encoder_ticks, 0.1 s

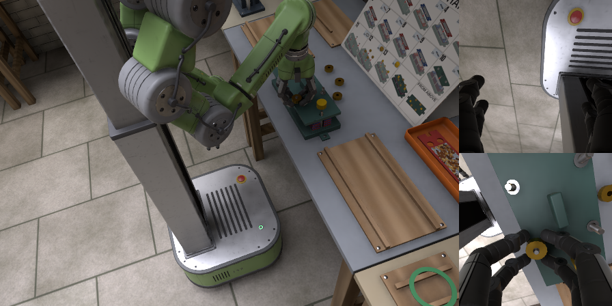R joints -24 -42 58 100 111 158 154, 315 -96 882, 0 -1 -100, 95 -33 0, 13, tips 18 -14 147, 18 14 147, -18 15 146, -18 -14 147. L joints -17 -30 -4 81 17 -73 129, 66 215 525, -24 12 -96, -2 -99 -12, 126, tips 18 74 147, 18 -74 147, -18 -74 147, -18 74 147. Torso joints 722. Base. Camera 22 -769 1601, 7 62 -78, 94 -30 -15
1778,1568,2707,3190,3312,3843,3801,13,18,-14,147,18,14,147,-18,15,146,-18,-14,147,1859,1706,2003,2966,2245,1212,3516,126,18,74,147,18,-74,147,-18,-74,147,-18,74,147,722,0,0,2048

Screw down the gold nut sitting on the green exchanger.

1778,1516,2789,3146,3354,3794,3520,13,19,-14,147,18,14,147,-18,14,147,-18,-14,147,1860,1706,2003,2966,2244,1212,3514,126,18,74,147,18,-74,147,-18,-74,147,-18,74,147,722,0,0,2048
